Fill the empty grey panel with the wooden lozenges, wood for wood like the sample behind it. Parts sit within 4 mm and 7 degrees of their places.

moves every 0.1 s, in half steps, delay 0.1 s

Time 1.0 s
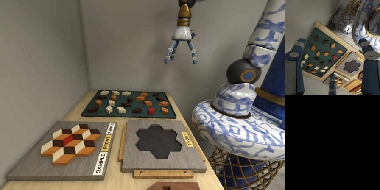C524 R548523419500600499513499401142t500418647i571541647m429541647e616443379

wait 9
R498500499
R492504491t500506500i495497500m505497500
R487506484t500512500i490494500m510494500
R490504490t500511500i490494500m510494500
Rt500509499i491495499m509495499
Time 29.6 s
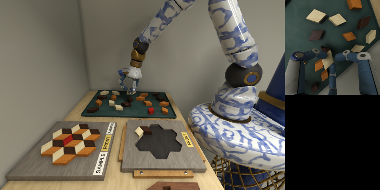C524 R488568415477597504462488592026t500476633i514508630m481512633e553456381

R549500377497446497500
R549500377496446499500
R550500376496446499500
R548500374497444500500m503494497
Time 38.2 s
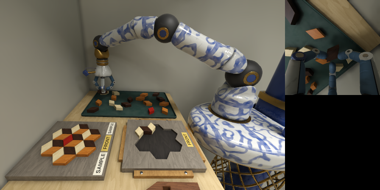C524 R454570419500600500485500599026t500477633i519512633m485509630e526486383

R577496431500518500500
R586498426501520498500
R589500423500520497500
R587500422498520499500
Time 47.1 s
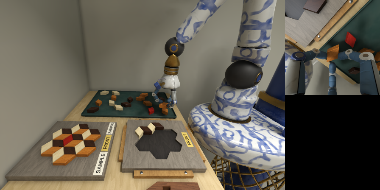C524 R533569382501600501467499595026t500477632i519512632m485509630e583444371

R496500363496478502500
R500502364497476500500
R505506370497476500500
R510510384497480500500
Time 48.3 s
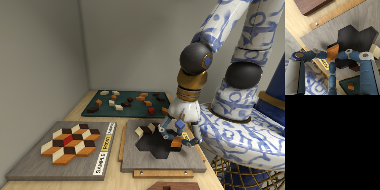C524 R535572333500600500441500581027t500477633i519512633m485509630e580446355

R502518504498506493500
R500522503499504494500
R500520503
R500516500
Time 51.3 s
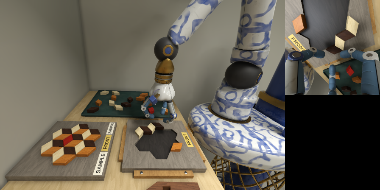C524 R521570360503600499445503583042t500470633i525515633m475514632e575447361

R443500611
R443502608503500503500
R443502608
R443502611502502501500
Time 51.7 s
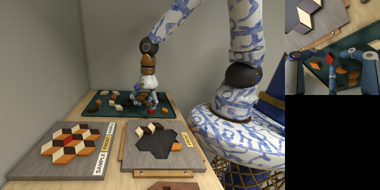C524 R509570384502600499445502584042t500470633i525515633m475514632e564450364

R444506609
R444510607
R450516596502502504500
R459520582
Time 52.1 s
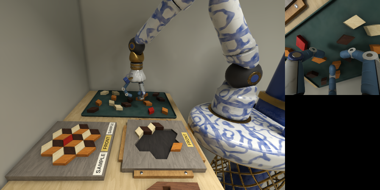C524 R496571408502600499446502584042t500470633i525515633m475514632e550458373

R470518558
R481514533
R491506514
hold
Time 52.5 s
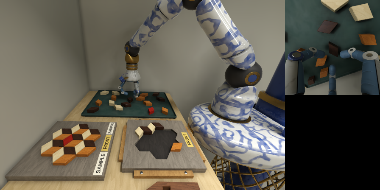C524 R490575419501600499447501585042t500470633i525515633m475514632e542464380

hold
hold
R499512502
R497524503
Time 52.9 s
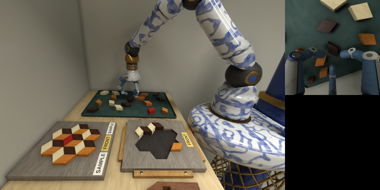C524 R490575419501600500447501585042t500470633i525515633m475514632e542464380

R499526502
R500520500
R500512500
hold
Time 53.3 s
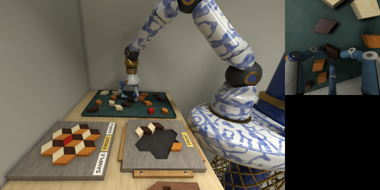C524 R490580420501600500447501585042t500470633i525515633m475514632e540467381

hold
hold
Rt500506500i496497500m504498500
hold
Rt500505500i495497500m504498500
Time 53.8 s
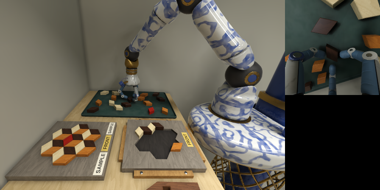C524 R490580420501600500447500585036t500475633i523513633m478513632e539467381

Rt500503500i495497500m504497500
Rt500503500
Rt500498500i499499499m501500500
Rt500500498i497497497m502499498
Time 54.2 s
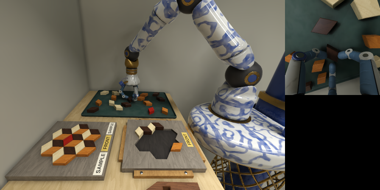C524 R490580420501600500447500585029t500477633i520512634m481511632e539467381

Rt500501498i496497497m503499498
R500490500t500504498i495497498m504498498
R500474500i496497499m503498499
R501462498i497496498
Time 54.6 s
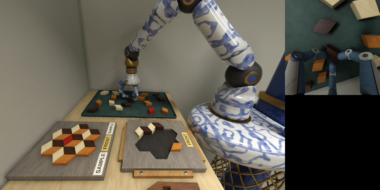C524 R490579420501600500447500585027t500476632i518512632m484510631e540467381

R504456495500498500500t500504499i497495498
R510460482500492500500
R520474462500484500500
R533486437500476500500
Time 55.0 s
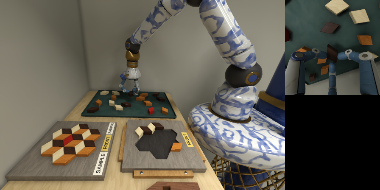C524 R492570417500600500443500582026t500476633i518512633m485509630e545462379

R544494412500466500500t500504498i498494498
R552498398500458500500
R555500392500456497500
R557500389500456497500
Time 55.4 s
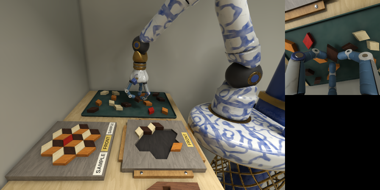C524 R502569397499600500423499564026t500476633i519512633m485509630e556454372

R555500388498456499500
R557500389498456499500
R557500389498456499500
R555502388498456499500
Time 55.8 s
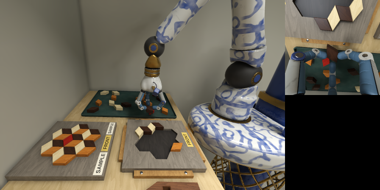C524 R516570370499600501405499530026t500476633i519512633m485509630e571447366

R557504386498456499500
R553508394498458499500
R547510404498462499500
R535510425498470499500
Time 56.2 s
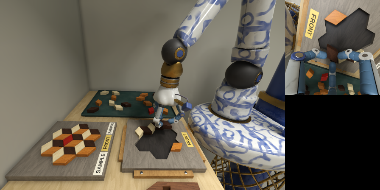C524 R527571349500600501400500502026t500476633i519512633m485509630e576446363

R524510452498482499500
R514506473498490499500
hold
hold
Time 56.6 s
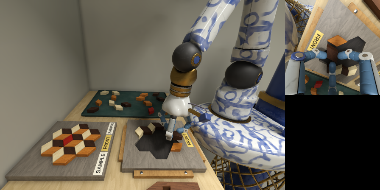C524 R532573340500600501401500489026t500476633i519512633m485509630e577446360

hold
R500504500500504497500
R500510500500506497500
R500512500
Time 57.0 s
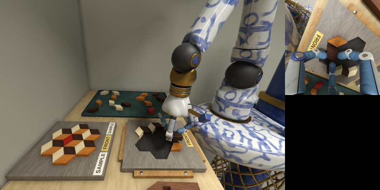C524 R532573340501600500400501491026t500476633i519512633m485509630e577446360

R500512500
R500514500
R500514500
R500512500
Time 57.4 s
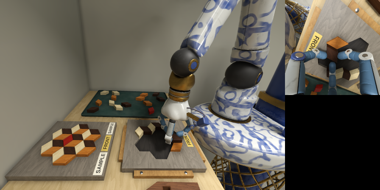C524 R532576340501600500400501492026t500476633i519512633m485509630e574447358

R502512501
R503510500
R505504497
hold
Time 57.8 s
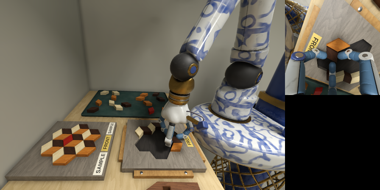C524 R532579340501600500400501492026t500476633i519512633m485509630e572448357

hold
hold
Rt500502499i499497499
Rt500501500i499500500
Rt500499500i501501500m499501500
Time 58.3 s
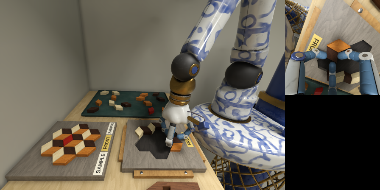C524 R532579339501600500400501492026t500476633i519512633m485509630e572448357

Rt500498500i502501500m498501500
Rt500497500i503501500m497502500
Rt500496500i503501500m496502500
Rt500495500i505502500m492504502
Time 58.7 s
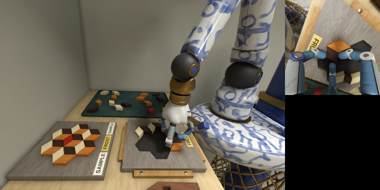C524 R532579339501600500400501492031t500474633i521513633m483510630e572448357

Rt500497500i504502499m493504502
hold
Rm497502501
R500492500i501500500
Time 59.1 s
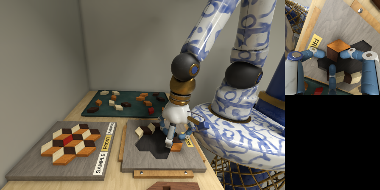C524 R532579339501600500400501492042t500470633i525515633m476514632e572448357

R500478500
R500468510
R500464526500496500500
R498470550500492500500
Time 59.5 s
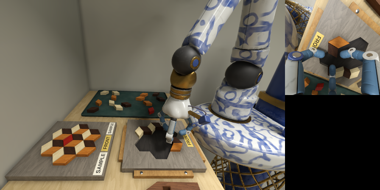C524 R532573342501600500400501490043t500470633i525515633m475514632e578446361

R498482576502488501500
R500492595503486500500
R498498607501486498500
R497502614500484500500
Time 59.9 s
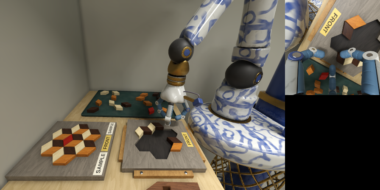C524 R532570358501600500402501482043t500470633i525515633m475514632e581444366

R497508614502484501500
R500514608503484500500
R498520597503486500500
R499520577503490500500
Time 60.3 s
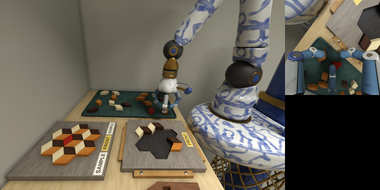C524 R531572382500600499405500470043t500470633i525515633m475514632e580444372

R499516551503492500500e473508504
R498510527e483506499
Re491502498
R500500503
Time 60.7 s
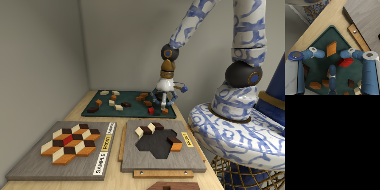C524 R531575391500600500406500466043t500470633i525515633m475514632e574446374

R500500500500500500500
hold
hold
R502512501
R503524500
